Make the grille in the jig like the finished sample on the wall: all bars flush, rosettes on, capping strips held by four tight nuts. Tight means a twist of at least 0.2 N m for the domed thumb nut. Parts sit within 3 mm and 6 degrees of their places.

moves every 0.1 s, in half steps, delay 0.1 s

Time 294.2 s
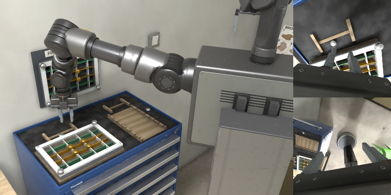C529 R608590552500600500596500473110e639527495 L411693536501600500599499516033e430580494

L472526489500462502500
L480534493500464502500
L488538496500468502500
L496536498500474500500
L500530498500482500500
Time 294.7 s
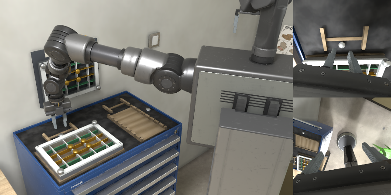C529 R608590552500600500596500473110e639527495 L405698534500600500590500544033e429586494

L502524500500488500500
L502514500
hold
hold
hold
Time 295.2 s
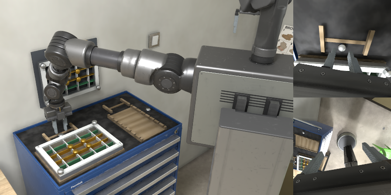C529 R608590552500600500596500473110e639527495 L405705534500600500584500554033e429590495

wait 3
L500502500500496500500
L500504500500490500500
L500508500500484500500
L500510498500480500500
L500518498500478500500
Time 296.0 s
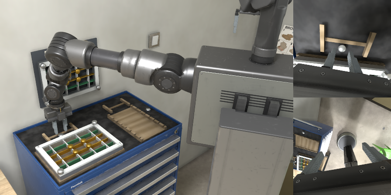C529 R608590552500600500596500473110e639527495 L405705534500600500581500559033e429591495

L500522498500478502500
L500524500500482502500
L502520500502486500500
L500516500502492500500
L500514500500496500500
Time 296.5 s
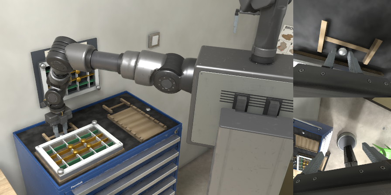C529 R608590552500600500596500473110e639527495 L405711534500600500569500572033e429595496

hold
hold
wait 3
L502500500500500500466
hold
hold
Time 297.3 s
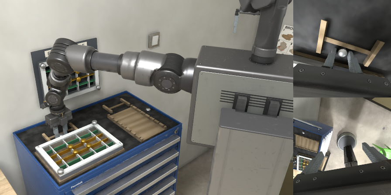C529 R608590552500600500596500473110e639527495 L405712534500600500568500573033e429597497

hold
L500496500
L500484498
L498470498
L496456490
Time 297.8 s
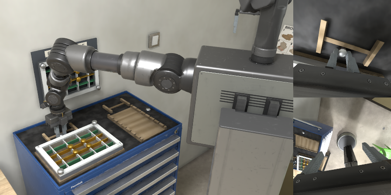C529 R608590552500600500596500473110e639527495 L405712534500600500568500573024e429596496

L491448478
L484444461
L474446447
L467458431
L459474420
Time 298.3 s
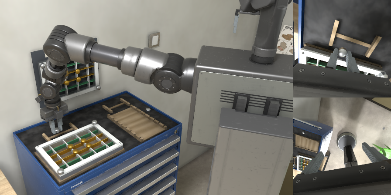C529 R608590552500600500596500473110e639527495 L402700527500600500568500573024e429583492

L460492414
L459502420
L467510433
L472510447
L484512461
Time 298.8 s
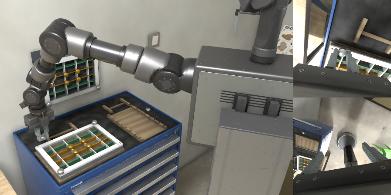C529 R608590552500600500596500473110e639527495 L392697508500600500568500573024e429578487

L489508476
L497506488
hold
hold
hold
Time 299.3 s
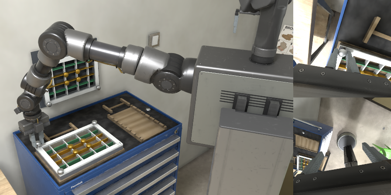C529 R608590552500600500596500473110e639527495 L389699502500600500568500573024e429579486

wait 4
L500500498
L500504498
L500508498
L500512500
L500512500
L500510500
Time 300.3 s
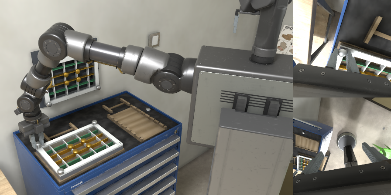C529 R608590552500600500596500473110e639527495 L389701502500600500568500573024e428581486

L500498500
hold
hold
hold
hold
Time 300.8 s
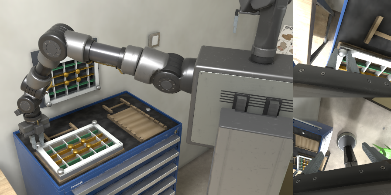C529 R608590552500600500596500473110e639527495 L389702502500600500568500573024e428581487

hold
L500500500500500500510
L500500500500500500507
hold
hold
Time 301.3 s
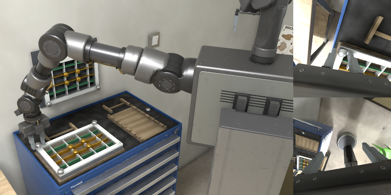C529 R608590552500600500596500473110e639527495 L389701502500600500568500573033e428581487

hold
L500500502
L498502502
L498504504
L498506504
hold
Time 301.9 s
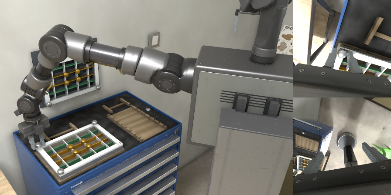C529 R608590552500600500596500473110e639527495 L389702503500600500568500573031e428582487

hold
hold
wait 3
L500498498
hold
hold
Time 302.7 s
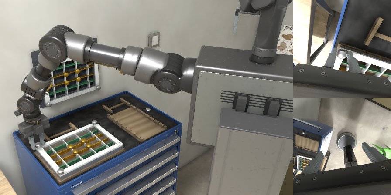C529 R608590552500600500596500473110e639527495 L389702503500600500568500573031e428582487

hold
L502500500500456502500
L502500500500414502500
L500498500500390500500
L498498498500386500500
L500500500500386500500
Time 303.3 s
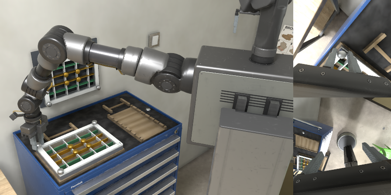C529 R608590552500600500596500473110e639527495 L389702503500600500529500596031e428583485

L502500500500386500500
L500500500500388500500
L500498500500386500500
L500500500500386500500
L502498500500388500500
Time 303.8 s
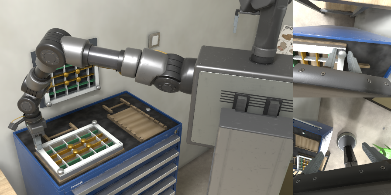C529 R608590552500600500596500473110e639527495 L389702503500600500437500577031e427584481

L502500498498386500500
L502500498498388500500e495518476
L500500500500388500500
L500498500500388500500
L500498498500386500500
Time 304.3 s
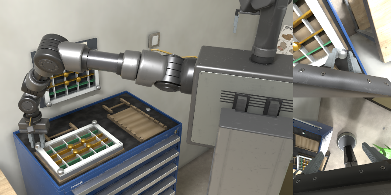C529 R608590552500600500596500473110e639527495 L389703503500600500400500492031e426588475

L500500500500394500500
L500500500500428500500
L502500500500470500500
hold
hold
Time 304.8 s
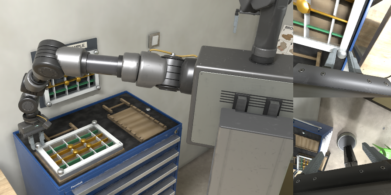C529 R608590552500600500596500473110e639527495 L389702502501600500430500429031e425590472

hold
L500498500500500500469
hold
hold
hold
L500500500500526500500
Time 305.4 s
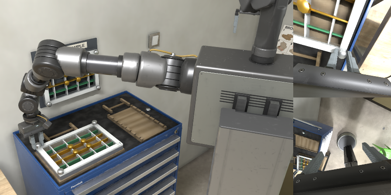C529 R608590552500600500596500473110e639527495 L389702503501600500430500429024e425590472

L500500500500570500500
L500500500500606500500
L500500500500616500500
L500500500500620500500
L500500500500622500500
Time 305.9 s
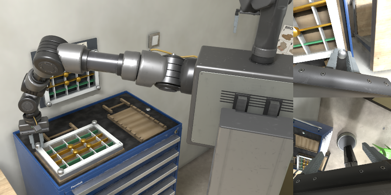C529 R608590552500600500596500473110e639527495 L389702502500600500402500480024e426588475

L500500500500622500500
L500500500500622500500
L500500500500622500500
L500500500500622500500
L500500500500620500500
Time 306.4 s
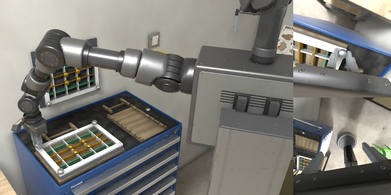C529 R608590552500600500596500473110e639527495 L389702502500600500426500567024e427584481

L500500500500620500500
L500500500500620500500
L500498500500620500500
L500498500500620500500
L500498502500622500500e501500514
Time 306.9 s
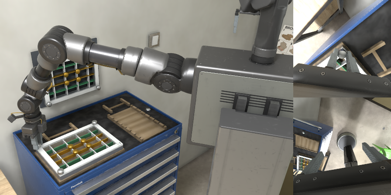C529 R608590552500600500596500473110e639527495 L389702502500600500529500596024e428582486

L500498502500620500500
L500498502500622500500
L500498500500620500500
L500498500500620500500
L500498502500620500500
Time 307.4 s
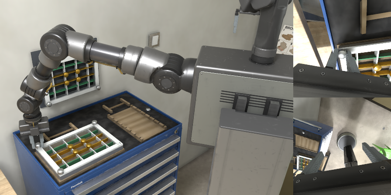C529 R608590552500600500596500473110e639527495 L389703502500600500597500523024e429582490

L500498502500620500500
L500498502500620500500
L500498502500620500500
L500498502500596500500
L500498502500552500500
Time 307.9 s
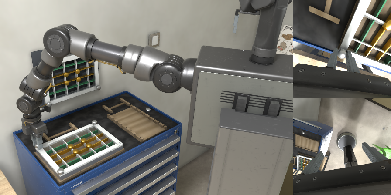C529 R608590552500600500596500473110e639527495 L389703502500600500577500436024e430582495

hold
hold
hold
L500498502500498500510
L500498502500498500507
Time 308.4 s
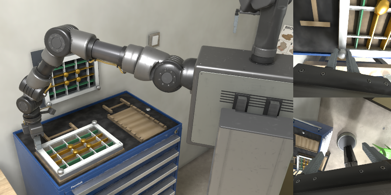C529 R608590552500600500596500473110e639527495 L389703502500600500551500414024e431582496

hold
hold
L502500498500476500500
L502500498500434500500
L500500498500398500500
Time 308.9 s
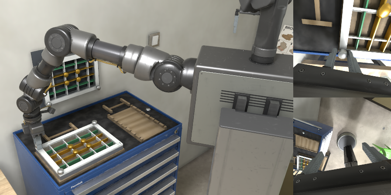C529 R608590552500600500596500473110e639527495 L389702503500600500560500420031e431582496

L500500498500384500500
L500500500500382500500
L502498500500382500500e493498474
L500498500500382500500
L502500498500382500500
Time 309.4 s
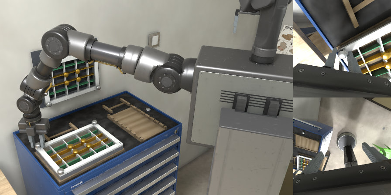C529 R608590552500600500596500473110e639527495 L389702503500600500600500506031e429582491

L500500498498384502500
L500498500498384502500
L500498500500382500500
L500498500500382500500
L500500500500382500500
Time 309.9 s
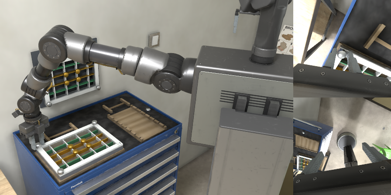C529 R608590552500600500596500473110e639527495 L389702503500600500548500588031e428582487

L500500498500384502500
L500500498500382502500
L500498500500382500500
L502498500500384500500
L502500500500384500500
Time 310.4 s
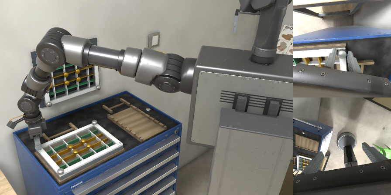C529 R608590552500600500596500473110e639527495 L389702503500600500452500587031e427584482

L500500498500382500500
L500500500500382500500e495514478
L500498500500384500500
L502500500500384500500
L500500498500384500500
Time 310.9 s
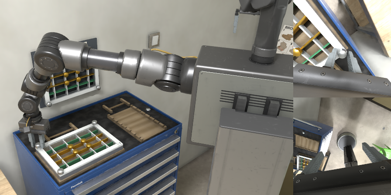C529 R608590552500600500596500473110e639527495 L389702503500600500400500506031e426586477

L500500500500382500500
L500498500500404500500
L500498500500450500500
hold
L502500500
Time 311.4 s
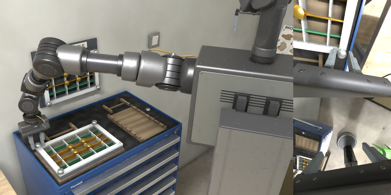C529 R608590552500600500596500473110e639527495 L389702503500600500421500438031e426589473

hold
L502500500500500500469
hold
hold
hold
hold
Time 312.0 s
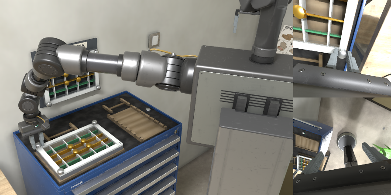C529 R608590552500600500596500473110e639527495 L389702503500600500422500438024e426589473

hold
L500500500500508500500
L500500500500546500500
L500500500500588500500
L500500500500612500500
L500498500500618500500
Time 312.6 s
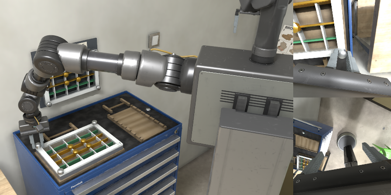C529 R608590552500600500596500473110e639527495 L389702503500600500404500472023e426588475

L500498500500618500500
L500498500500620500500e501494514
L500498500500618500500
L500498500500620500500
L500498500500620500500
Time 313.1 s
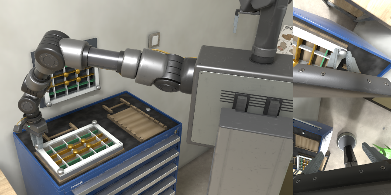C529 R608590552500600500596500473110e639527495 L389703503500600500425500566023e426585479

L500498500500620500500
L500498500500618500500
L500498500500618500500
L500498500500616500500
L500498500500618500500
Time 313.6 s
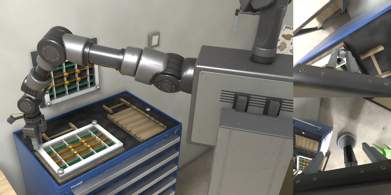C529 R608590552500600500596500473110e639527495 L389703502500600500517500599023e428583484

L500498502500620500500
L500498502500620500500
L500498502500620500500
L500498502500618500500
L500498502500618500500
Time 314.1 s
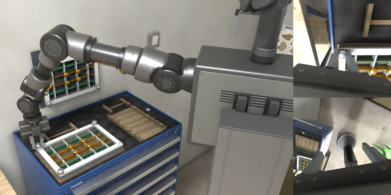C529 R608590552500600500596500473110e639527495 L389703502500600500593500537023e429582489

L500498502500620500500
L500498502502618500500
L500498502502618500500
L500498502500618500500
L500498502500610500500e504500510
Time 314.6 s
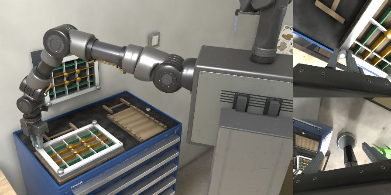C529 R608590552500600500596500473110e639527495 L389703502500600500586500449023e430582494

L500498502500574500500
L500498502500532500500
hold
hold
L500498502500500500510
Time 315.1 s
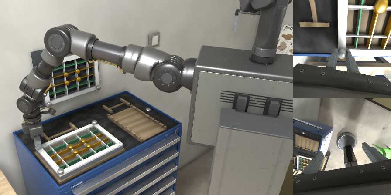C529 R608590552500600500596500473110e639527495 L389703502500600500549500413023e430582496

L500498502500500500508
hold
L502500498
L502500498500492500500
L502500498500456500500
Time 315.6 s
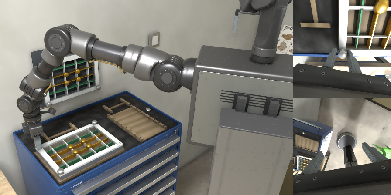C529 R608590552500600500596500473110e639527495 L389702503500600500549500413031e430582496

L500498500500416500500
L500498500500392500500
L500498498500388500500
L502500498500388500500
L500500498500388500500
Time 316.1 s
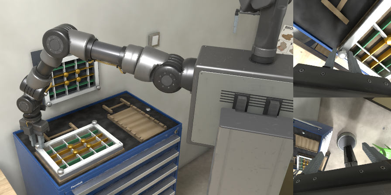C529 R608590552500600500596500473110e639527495 L389702503500600500595500469031e430582493

L500500500500388500500
L500500500500388502500
L500500500500386502500
L502498500500388500500
L500498500500388500500
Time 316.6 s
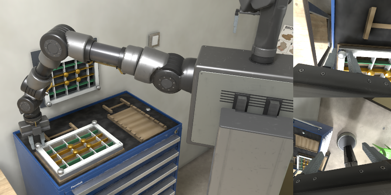C529 R608590552500600500596500473110e639527495 L389703503500600500579500561031e429582489

L500498500500388500500
L500500498500386500500e495504474
L500500498500388500500
L500500500500388500500
L500498500500388500500
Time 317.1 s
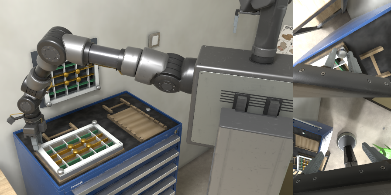C529 R608590552500600500596500473110e639527495 L389703503500600500495500600031e427583484

L500498500500388500500
L502498500498388500500
L502500500498388500500
L500500500500388500500
L500500498500388500500
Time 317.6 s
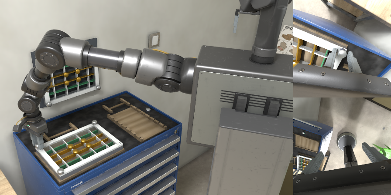C529 R608590552500600500596500473110e639527495 L389702503500600499421501561031e427585480

L500500500500388500500
L502500500500388500500
L502498500500388500500
L500498500500388500500e497516476
L500498500500396500500
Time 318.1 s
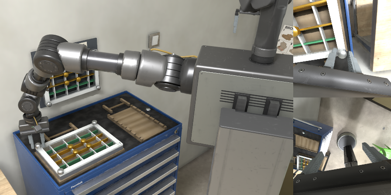C529 R608590552500600500596500473110e639527495 L389702503501600500405501470031e426588475

L500500500500430500500
hold
L502500500500494500500
L502500500
hold
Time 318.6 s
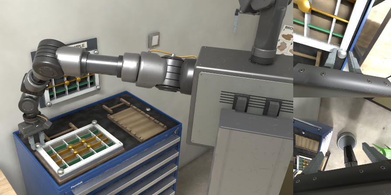C529 R608590552500600500596500473110e638527495 L389702503501600500431501427031e425590472

hold
L500500500500502500469
hold
hold
hold
L502498500
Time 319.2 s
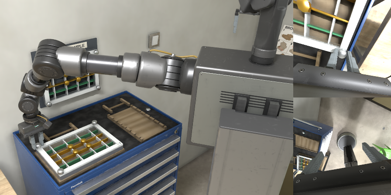C529 R608590552500600500596500473110e639527495 L389703503500600500431500428024e425590472

hold
L502498500500524500500
L502498500500568500500
L502498500500604500500
L502498500500620500500
L500498500500622500500
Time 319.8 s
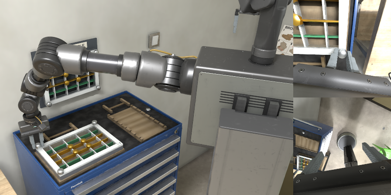C529 R608590552500600500596500473110e639527495 L389703503501600500408501460023e426588474

L500498498500622500500
L500498498500622500500
L500498500500622500500
L500498500500620500500
L500498500500622500500e503490512
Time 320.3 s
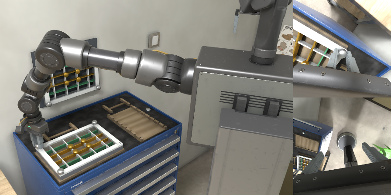C529 R608590552500600500596500473110e639527495 L389703503500600500413500550023e427585480

L498498500500622500500
L498498500500622500500
L498498500500622500500
L498498500500622502500
L498498502500622500500
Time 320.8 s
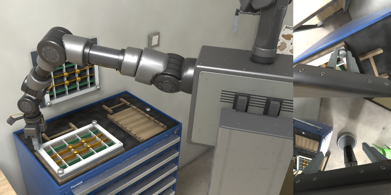C529 R608590552500600500596500473110e639527495 L389703502500600500509500600023e428583484

L498498502500620500500
L498498502500620500500
L498498502502622500500
L500498502502622500500
L500498502502624500500
